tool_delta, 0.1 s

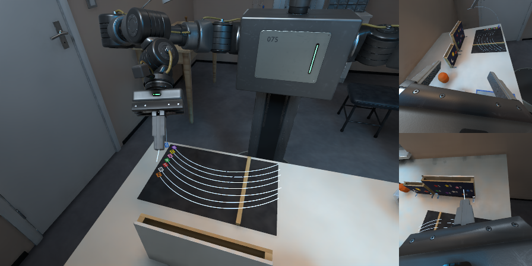R -99 300 344, 2 64 -77, -100 0 -3, 0. L 506 298 226, -91 41 -1, 18 42 89, 110. Base. Camera 529, -2 62 78, 100 4 0

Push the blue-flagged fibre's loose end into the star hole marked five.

R489493538485502512500 L500500500 B500500500
